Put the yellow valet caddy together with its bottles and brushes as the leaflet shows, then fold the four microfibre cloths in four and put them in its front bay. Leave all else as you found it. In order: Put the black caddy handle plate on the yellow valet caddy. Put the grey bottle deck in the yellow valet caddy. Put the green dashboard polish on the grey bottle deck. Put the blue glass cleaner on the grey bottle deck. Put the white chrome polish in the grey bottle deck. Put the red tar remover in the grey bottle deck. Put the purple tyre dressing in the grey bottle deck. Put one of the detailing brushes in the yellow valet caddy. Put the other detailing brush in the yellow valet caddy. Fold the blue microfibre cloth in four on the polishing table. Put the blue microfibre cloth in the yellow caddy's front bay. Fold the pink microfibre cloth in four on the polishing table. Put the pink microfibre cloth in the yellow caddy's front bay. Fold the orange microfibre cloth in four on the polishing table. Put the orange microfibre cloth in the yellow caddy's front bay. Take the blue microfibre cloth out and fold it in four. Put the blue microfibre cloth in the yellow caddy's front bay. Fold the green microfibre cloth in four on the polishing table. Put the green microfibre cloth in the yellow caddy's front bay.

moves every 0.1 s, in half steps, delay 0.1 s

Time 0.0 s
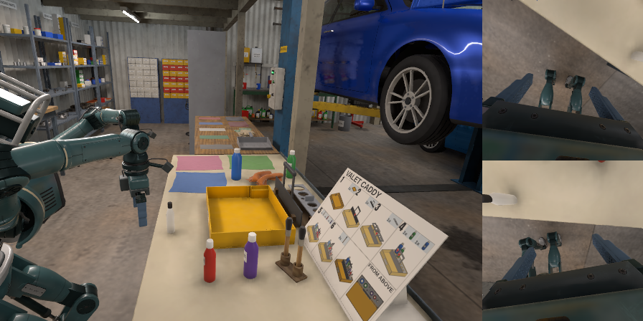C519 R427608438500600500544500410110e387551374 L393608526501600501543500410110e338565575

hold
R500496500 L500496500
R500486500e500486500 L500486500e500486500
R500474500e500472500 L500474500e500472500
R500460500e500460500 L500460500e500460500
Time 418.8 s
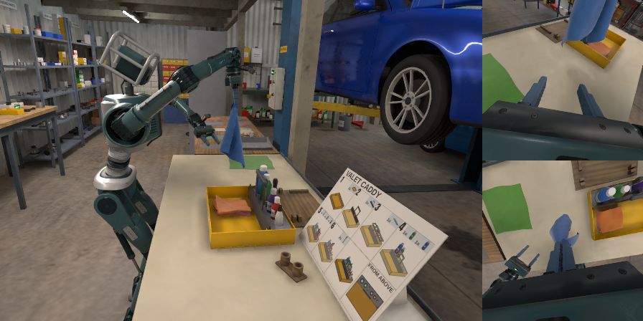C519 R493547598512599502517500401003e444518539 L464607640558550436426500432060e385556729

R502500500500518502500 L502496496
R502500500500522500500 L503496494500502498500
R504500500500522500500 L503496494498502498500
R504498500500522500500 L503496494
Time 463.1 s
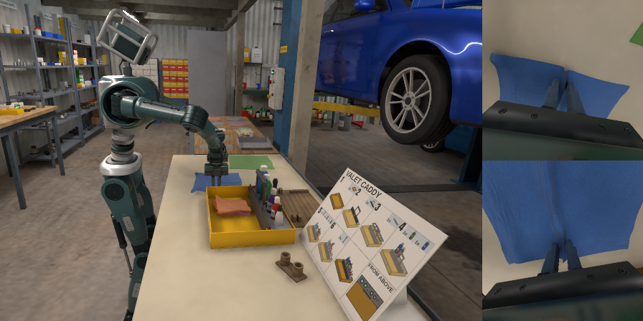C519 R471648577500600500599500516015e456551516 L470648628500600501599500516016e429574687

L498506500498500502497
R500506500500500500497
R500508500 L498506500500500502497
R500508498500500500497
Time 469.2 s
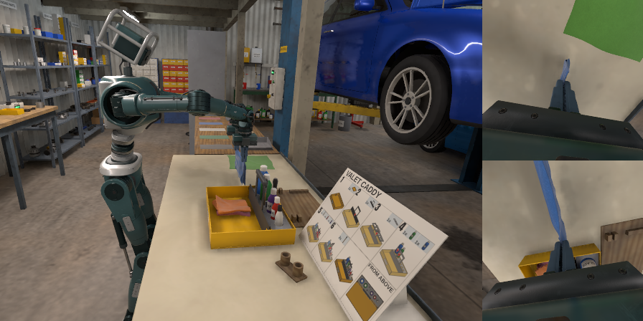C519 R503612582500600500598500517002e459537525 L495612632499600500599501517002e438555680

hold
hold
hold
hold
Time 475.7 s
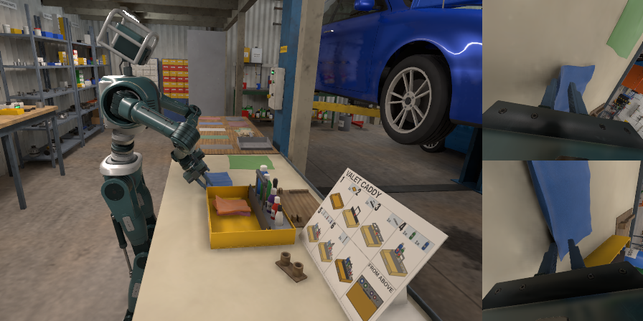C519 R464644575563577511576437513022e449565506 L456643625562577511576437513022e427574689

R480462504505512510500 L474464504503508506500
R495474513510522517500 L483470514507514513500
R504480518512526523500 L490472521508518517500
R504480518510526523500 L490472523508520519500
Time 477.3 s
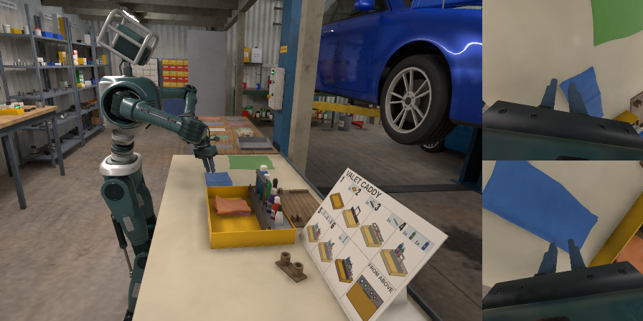C519 R465629588525597500579480442022e454561514 L449624644534594503585471456022e418546711

R512498521505534512500 L503488536507528507500
R512498521505534510500 L503488534507528507500
R512498523505534510500 L503490534507528507500
R512498523503536510500 L505488536509528507500
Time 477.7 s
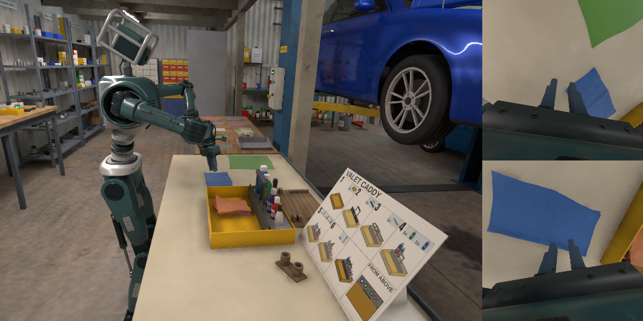C519 R467628592517599498564488424022e455563519 L449621651530595502575478438022e412540716

R512496523503534512500 L503488536509528507500
R512498523505534512500 L503488536509528507500
R512498523505534510500 L503488536507528507500
R512498523505534510500e504502522 L505488534507528507500
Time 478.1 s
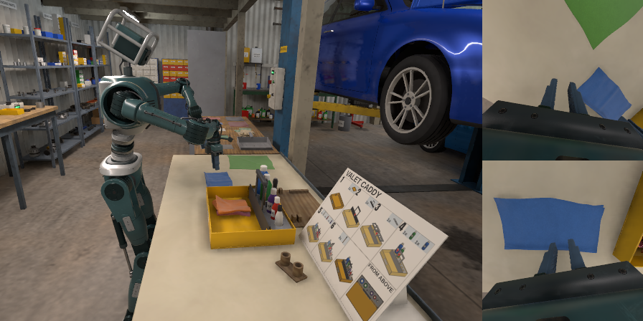C519 R470628597508600498543494410022e456565524 L450619659525597502562486423022e406537720

R512496523505534510500 L503488536507528507500
R512496521505532510500 L503488534507526507500
R507498513503522506500 L502492522505516506500
R504500504500508502500 L501498506502506502500
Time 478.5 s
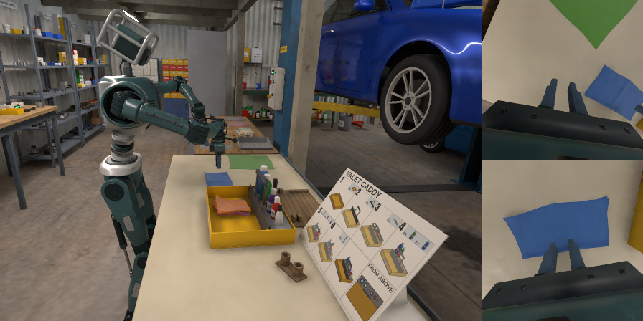C519 R472627602500600500520500402022e457566528 L451616666521598502546492412022e401534722

R500500500 L500500500
hold
hold
hold
R502514500500500500540
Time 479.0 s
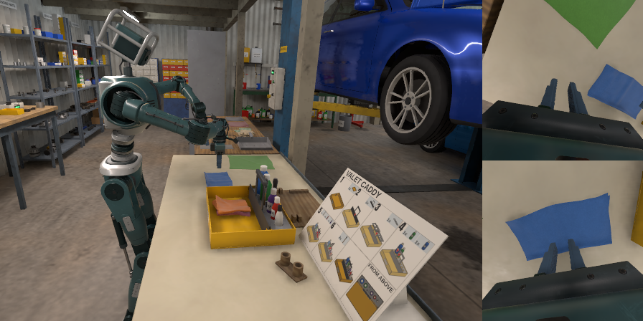C519 R473627602500600500517500401022e457566529 L451616667520598503544494410022e401534723

R502526502500500500540
R500534502500500500540
R500532502500500498535
R502532500
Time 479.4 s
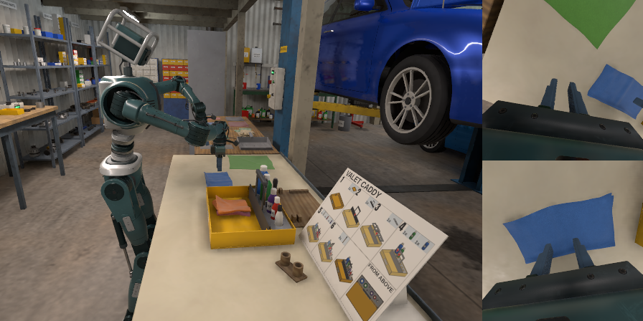C519 R473631602499600500517500401044e456568530 L451616667520598503544494411022e401534723

R502532500
R502532502
R502532502
R500532502
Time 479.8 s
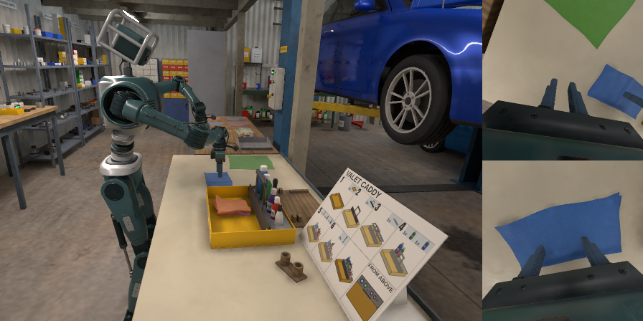C519 R473638603500600500517500401070e455571531 L451616667520598503544494411022e401534723

R500532500
R500530500
R500530500
R502518500e500500504
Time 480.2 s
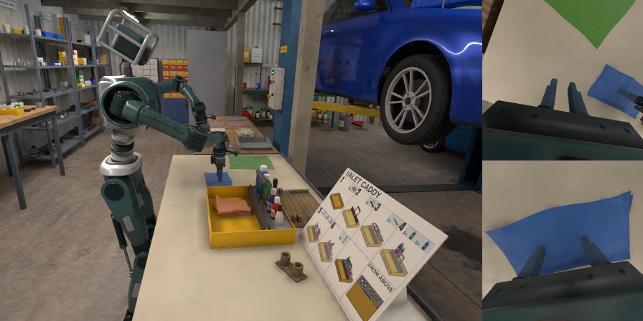C519 R473645603500600500517500401070e454575532 L451616667520598503544494411022e401534723

hold
hold
hold
R500502500
R500506500
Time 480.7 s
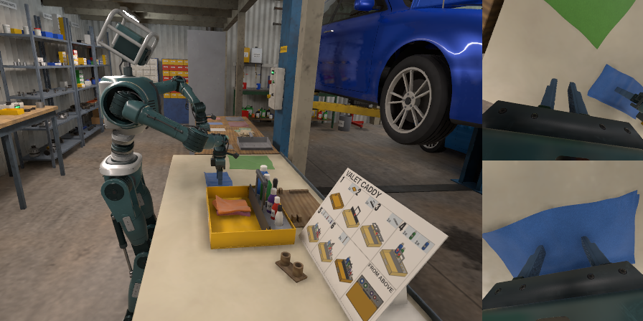C519 R474647603500600500517500401070e454575532 L451616667520598503544494411022e401534723

R500508500
R500508500
R500508500
hold
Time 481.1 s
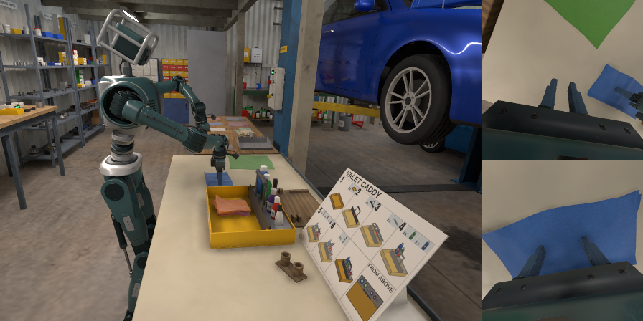C519 R474648603500600500517500401070e454575532 L451616667520598503544494411022e401534723

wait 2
R500508500500500500497
hold
R500508498498500500497
hold
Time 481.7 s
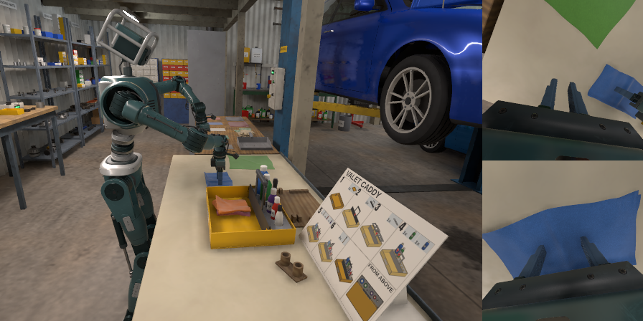C519 R474648603500600501517501401066e454575532 L451616667520598503544494411022e401534723

R500506498498500500497
hold
R500508498500500500497
hold
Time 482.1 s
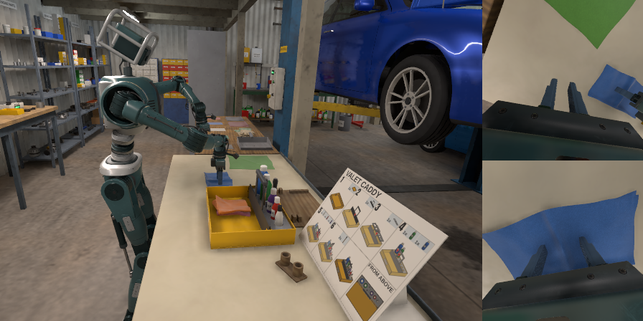C519 R474648603500600500517500401060e454575533 L451616667520598503544494411022e401534723

R500508496498500500497
hold
R500508498498500500497
hold
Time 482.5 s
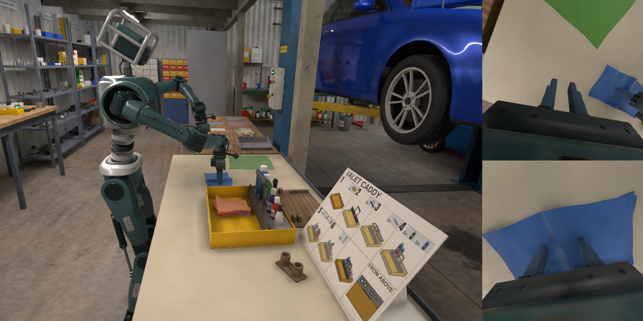C519 R474648603500600500517500401055e454575533 L451616667520598503544494411022e401534723

R500508496500500500497
hold
R500508496498502500497
hold
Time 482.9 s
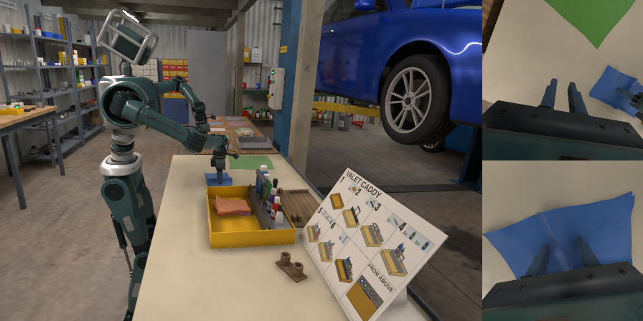C519 R474648603501600501517501401050e454575532 L451616667520598503544494411022e401534723

R500508498498500500497
hold
R500508498500500500497
hold
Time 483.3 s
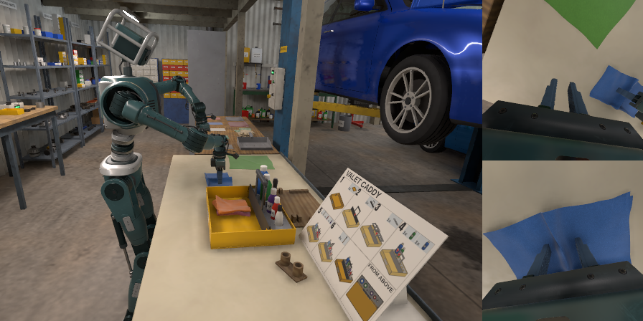C519 R474648603500600500517500401045e454575533 L451616667520598503544494411022e401534723

R500508498498500500497
hold
R498508498498500500497
hold
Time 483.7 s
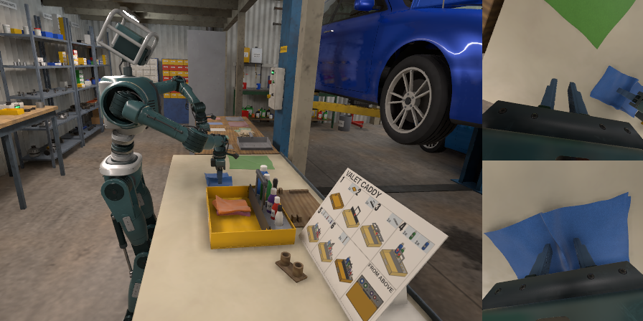C519 R474648603501600500517500401040e454575533 L451616667520598503544494411022e401534723

R500508496500500502497
hold
R500508496498500500497
hold
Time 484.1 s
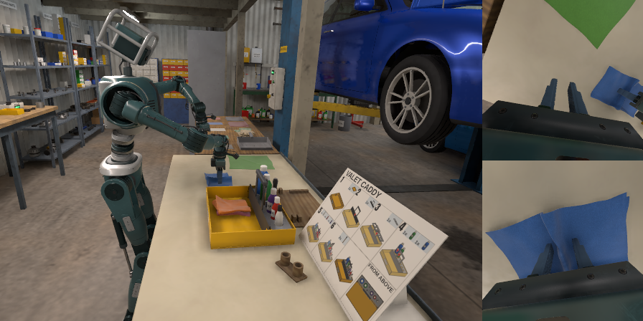C519 R474648603500600501517501401035e454575532 L451616667520598503544494411022e401534723

R500508498498500500497
hold
R500508498500500500497
hold
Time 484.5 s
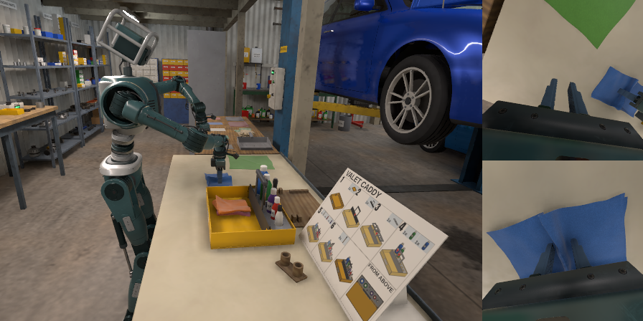C519 R474648603500600500517500401030e454575533 L451616667520598503544494411022e401534723

R500508496500500500497
hold
R498508498498502500497
hold
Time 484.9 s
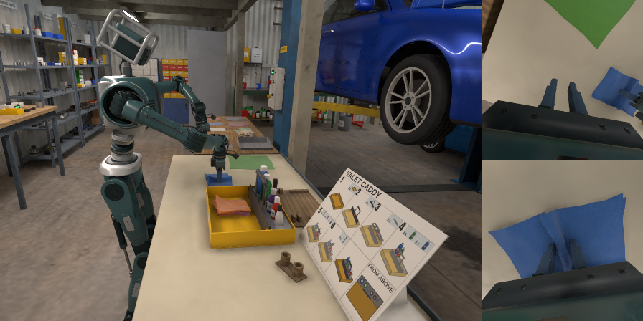C519 R474648603500600501517501401026e454575532 L451616667520598503544494411022e401534723

R500508498498500500497
hold
R500510498500500500497
R500508498
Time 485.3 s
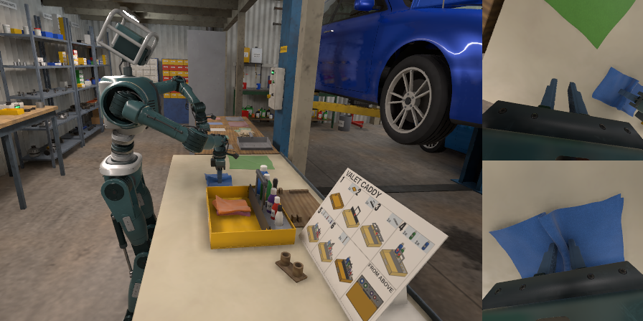C519 R474648603501600500517500401021e454575533 L451616667520598503544494411022e401534723

R500508496500500502497
hold
R500508498498500500497
hold
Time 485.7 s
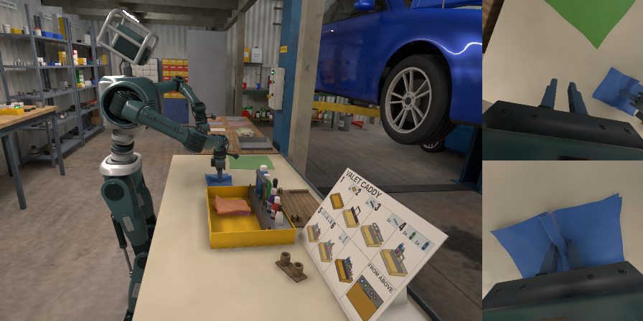C519 R474648603500600501517501401018e454575532 L451616667520598503544494411022e401534723

R498508498498500500497
hold
R500508498500500500497
hold
R500508496500500500497
hold
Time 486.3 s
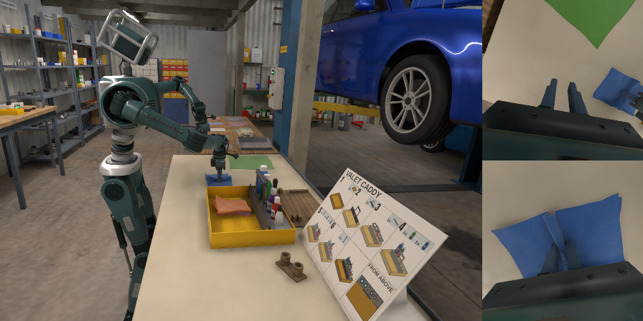C519 R474648603500600501517500401015e454575533 L451616667520598503544494411022e401534723

R500510496498500500497
hold
R500508496498500500497
hold
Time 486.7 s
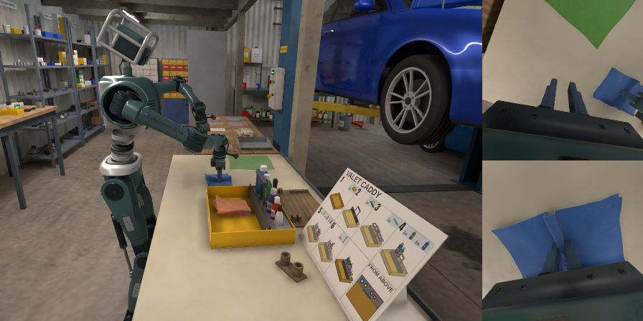C519 R474648603501600500517500401013e454575533 L451616667520598503544494411022e401534723

R500508496500502500497
hold
R500508496498500500497
hold
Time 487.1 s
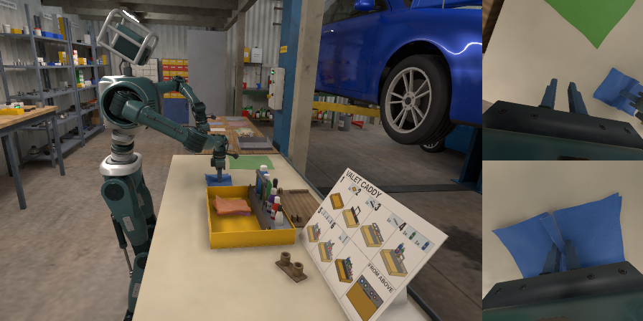C519 R474648603501600501517501401012e454575532 L451616667520598503544494411022e401534723

hold
hold
R500508498500500502494
R500508498500500502494
